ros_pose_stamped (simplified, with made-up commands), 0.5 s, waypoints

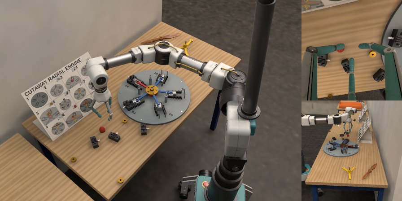R 684 -116 82, 0 0 -100, -96 -29 0, 44, tips 0 -28 200, 25 14 199, -25 14 199. Base. Camera 273 819 1346, 12 -64 -76, -99 -17 -1
pose: {position: {x: 0.6839, y: -0.1161, z: 0.0823}, orientation: {x: 0.804, y: -0.594, z: 0.000, w: 0.000}}
gripper: {position: 0.0440}
thumb: {thumb_x: 0.0000, thumb_y: -0.0285, thumb_z: 0.1997}
index: {index_x: 0.0245, index_y: 0.0143, index_z: 0.1992}
middle: {middle_x: -0.0246, middle_y: 0.0143, middle_z: 0.1993}
base: {forward: 0.0000, left: 0.0000, turn_left: 0.000}

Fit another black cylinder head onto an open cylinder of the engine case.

pose: {position: {x: 0.7118, y: 0.0086, z: 0.0578}, orientation: {x: 0.878, y: -0.478, z: 0.001, w: 0.000}}
gripper: {position: 0.0441}
thumb: {thumb_x: 0.0000, thumb_y: -0.0290, thumb_z: 0.2000}
index: {index_x: 0.0248, index_y: 0.0145, index_z: 0.1993}
middle: {middle_x: -0.0248, middle_y: 0.0145, middle_z: 0.1993}
